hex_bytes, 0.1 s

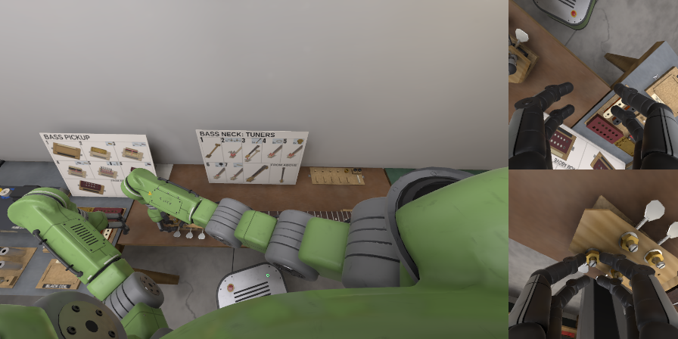R -309 728 218, 12 98 -17, 82 0 57, 16, tips 18 -16 146, 18 16 146, -18 12 145, -18 -12 145. L -491 657 157, 0 100 0, -78 0 -63, 55, tips 19 36 147, 18 -36 147, -18 -36 147, -18 35 147. Base. Head -16 57. Camera 792, 0 84 54, 100 0 0

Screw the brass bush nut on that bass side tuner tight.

8027F67FC8268028BCFFF800800800800800800800800800800800800800800800800800800900800800800800800800800800800800800800800800800800800
